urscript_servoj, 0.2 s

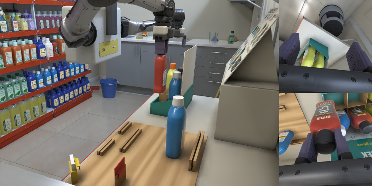R joints 125 37 -112 119 114 -78 76, 420 -137 302, 0 0 -100, 2 100 0, 36. L joints 86 71 -70 131 100 -103 -4, 369 320 268, 0 0 -100, 91 42 0, 94. Torso joints 364. Camera 716 -1134 461, -35 88 -32, 93 37 2
servoj([2.1757, 0.6470, -1.9544, 2.0839, 1.9945, -1.3595, 1.3188]) # right
rq_move(157) # right
servoj([1.5051, 1.2464, -1.2261, 2.2875, 1.7444, -1.7979, -0.0761]) # left
rq_move(0) # left
set_torso([0.364])

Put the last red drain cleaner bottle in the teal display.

servoj([2.1447, 0.5063, -1.9291, 2.0398, 2.0017, -1.3114, 1.4065]) # right
rq_move(254) # right
servoj([1.5039, 1.2470, -1.2265, 2.2876, 1.7427, -1.7960, -0.0767]) # left
